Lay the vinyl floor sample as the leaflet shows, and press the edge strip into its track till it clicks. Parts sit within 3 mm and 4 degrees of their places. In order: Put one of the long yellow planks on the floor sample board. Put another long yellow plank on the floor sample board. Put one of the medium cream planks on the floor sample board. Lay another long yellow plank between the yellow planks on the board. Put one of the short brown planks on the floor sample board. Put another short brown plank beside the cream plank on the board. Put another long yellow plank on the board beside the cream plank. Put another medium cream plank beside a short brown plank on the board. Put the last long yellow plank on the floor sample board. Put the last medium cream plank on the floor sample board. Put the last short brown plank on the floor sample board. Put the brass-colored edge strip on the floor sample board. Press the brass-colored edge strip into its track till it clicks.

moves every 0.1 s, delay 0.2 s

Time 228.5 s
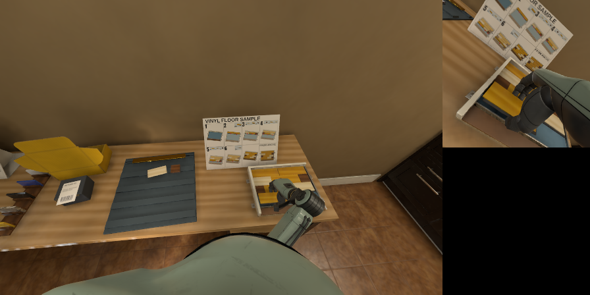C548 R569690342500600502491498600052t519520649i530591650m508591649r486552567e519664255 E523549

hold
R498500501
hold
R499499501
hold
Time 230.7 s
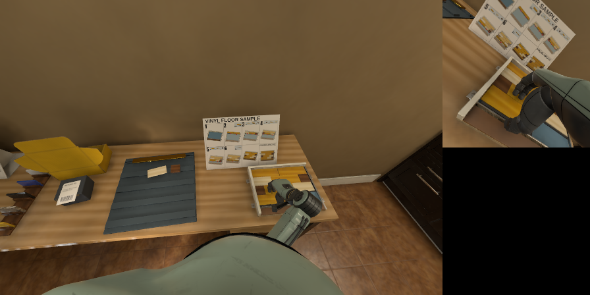C548 R568691342500600502491498600060t519516649i530595650m508596650r487548579e518664255 E523549

R501473495t500492500i500509500m500508500
R496467497m500506500
R480469503500499501500
R463475510500498501500
R453483513500498500500
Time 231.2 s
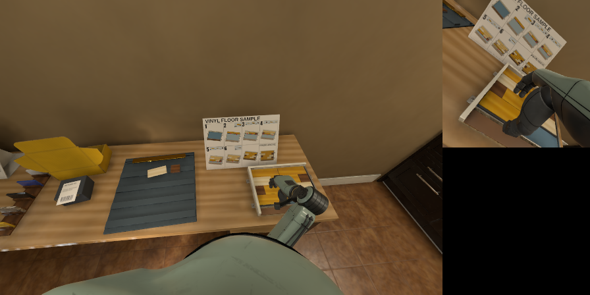C548 R566679341500600503491497600076t519508649i530604650m508604650r487548580e520664256 E523549

R449490514501498500500
R448495514502498501500
R448496514502497501500
R448497513
R449497514502498501500
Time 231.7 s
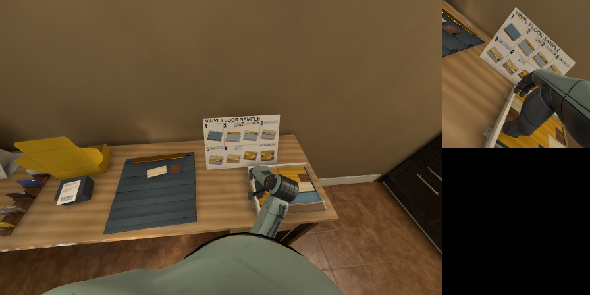C548 R540672348500600504487496599077t519508649i530605650m508605650r487548580e514665255 E523549

R448498514502497501500
R448498514502497501500
R449499514502498501500
R449499515502498502500
R448500515502497502500
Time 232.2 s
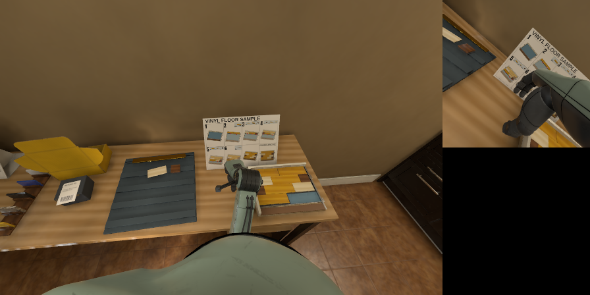C548 R511671355500600507483494598077t519508649i530605650m508605650r487548580e510665253 E523549

R448500514
R448501514502498501500
R449501515502497501500
R449502514502497501500
R448502515502498501500
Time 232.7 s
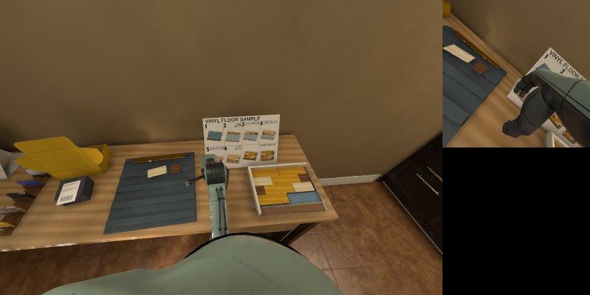C548 R482671363499600509479491597077t519508649i530605650m508605650r487548580e506664258 E523549

R448502515501498501500
R448503515501497501500
R449504514502497501500
R449504514502498501500
R449504514502498501500
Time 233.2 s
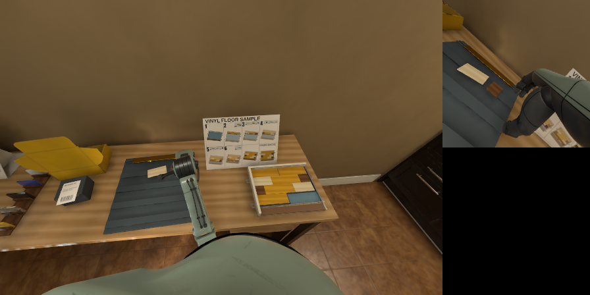C548 R454672371498599511474489596077t519508649i530605650m508605650r487548580e498662268 E523549

R449505515502498501500
R449507515501498501500
R450510515501497501500
R454516514499498500500
R460521512497498500500
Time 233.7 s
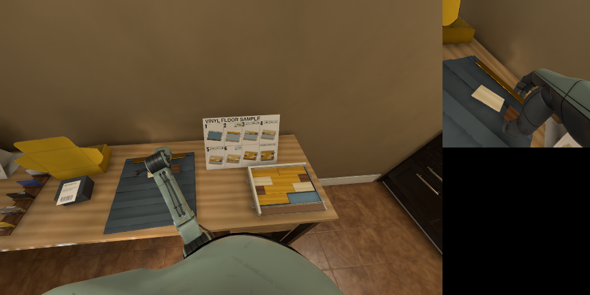C548 R425675378497599512471487595077t519508649i530605650m508605650r487548580e486657278 E523549

R474524509495499499500
R488524506494500499500
R498517503495500499500
R501509501497500499500
R501503501498500500500
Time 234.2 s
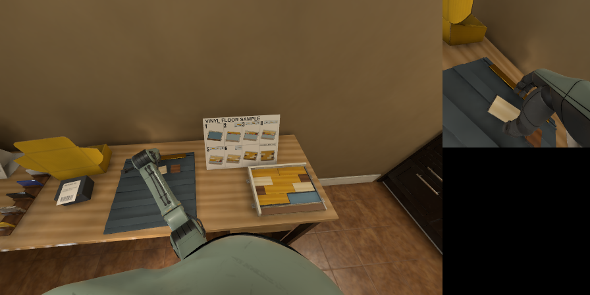C548 R410687383499600504469496595077t519508649i530605650m508605650r487548580e476651286 E523549

hold
R501501500
hold
hold
hold
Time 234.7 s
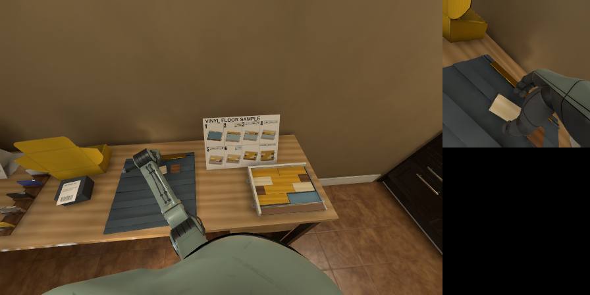C548 R410689383499600501469499595077t519508649i530605650m508605650r487548580e475650288 E523549

R500507500499499500500t500504500i500496500m500497500
R500514500t500507500i500492500m500493500
R500515501499499499500t500510500i500489500m500490500
R500512500t500511500i500489500m500489500
R500508500t500510500i500495500m500494500
R500505499t500502500i500495500m500495500
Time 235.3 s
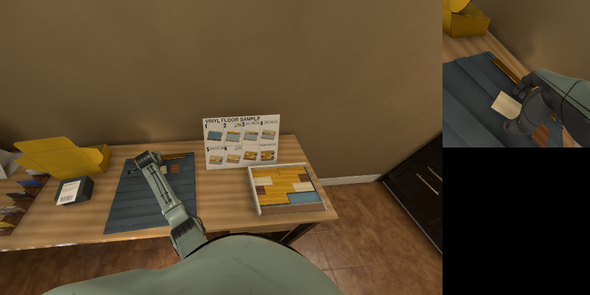C548 R410693383500600500468500595064t519514649i530597650m508598650r487548580e475650288 E523549

Rt500499500i500499500m500499500
Rt501503499i500497500m500498499r500500498
Rt501508499i500497500m500497499r500500496
Rt501510499i500496500
Rt501511499i500494500m500495500r500500496
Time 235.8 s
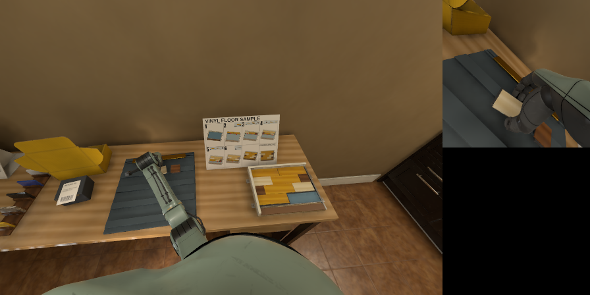C548 R410695383500600500467500595054t519518649i531591650m508592650r487548580e475650288 E523549

Rr500500497
Ri499494499m500494499r500500497
Rr500501497
Rt501508499i499496499m500496499r500500498
Rt500503500i500499500m500499500r500500501
